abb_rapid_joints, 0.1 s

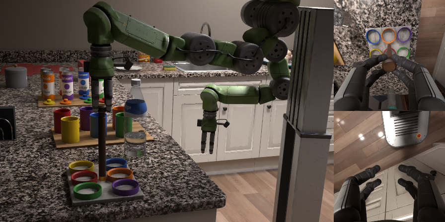R joints 1 -32 2 118 146 107 63, 245 -199 810, 0 0 -100, 12 99 0, 40, tips 18 -28 147, 18 28 146, -18 28 146, -18 -28 146. L joints 24 42 46 25 61 -149 -39, 609 431 1154, 0 0 -100, -24 97 0, 8, tips 19 11 145, 18 -12 145, -18 -13 145, -18 13 145. Torso joints 828. Base. Camera 388 1614 1471, 3 -96 -26, -100 -3 3
T_ROB_R: MoveAbsJ [0.5,-31.7,1.9,118.0,146.0,106.6,62.7], vmax, fine, tool0;
T_ROB_R: g_MoveTo 39.6;
T_ROB_R: Set_thumb [18.4,-27.6,146.6];
T_ROB_R: Set_index [18.4,28.1,146.2];
T_ROB_R: Set_middle [-18.4,28.1,146.2];
T_ROB_R: Set_ring [-18.4,-28.1,146.2];
T_ROB_L: MoveAbsJ [23.8,42.5,45.7,24.9,60.7,-148.9,-38.9], vmax, fine, tool0;
T_ROB_L: g_MoveTo 7.8;
T_ROB_L: Set_thumb [19.0,11.4,145.4];
T_ROB_L: Set_index [18.4,-12.5,145.5];
T_ROB_L: Set_middle [-18.4,-12.6,145.0];
T_ROB_L: Set_ring [-18.4,12.6,145.4];
Set_torso [827.6];
Set_base [0.0,0.0,0.0];

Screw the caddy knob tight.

T_ROB_R: MoveAbsJ [0.5,-31.6,1.6,118.3,145.8,106.9,62.5], vmax, fine, tool0;
T_ROB_R: g_MoveTo 40.2;
T_ROB_R: Set_thumb [18.4,-27.8,146.7];
T_ROB_R: Set_index [18.4,28.4,146.3];
T_ROB_R: Set_middle [-18.4,28.4,146.3];
T_ROB_R: Set_ring [-18.4,-28.4,146.3];
T_ROB_L: MoveAbsJ [23.7,42.5,46.6,23.7,60.2,-148.2,-68.4], vmax, fine, tool0;
T_ROB_L: g_MoveTo 0.0;
T_ROB_L: Set_thumb [18.0,10.4,144.4];
T_ROB_L: Set_index [19.4,-8.5,143.5];
T_ROB_L: Set_middle [-17.4,-9.6,144.0];
T_ROB_L: Set_ring [-17.4,7.6,143.4];
Set_torso [826.4];
Set_base [0.0,0.1,0.0];
